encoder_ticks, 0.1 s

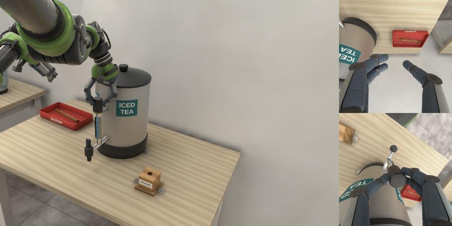R joints -54 51 35 -28 -85 -91, 483 295 277, -18 11 -98, -82 53 21, 24, tips 0 -21 144, 12 20 146, -12 21 146. L joints 43 -11 121 -29 -67 -101, 389 542 308, 50 21 -84, -33 94 4, 31, tips 0 25 145, 12 -24 146, -12 -24 147. Torso joints 803. Base. Camera 60 -545 724, 60 65 -46, 76 -64 10
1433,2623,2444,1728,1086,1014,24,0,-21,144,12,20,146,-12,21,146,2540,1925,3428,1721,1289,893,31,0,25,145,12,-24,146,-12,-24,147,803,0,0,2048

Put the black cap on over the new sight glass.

1447,2647,2399,1804,952,1364,9,0,5,132,12,1,139,-12,0,137,2541,1926,3427,1722,1289,893,31,0,25,145,12,-24,146,-12,-23,147,803,0,0,2048
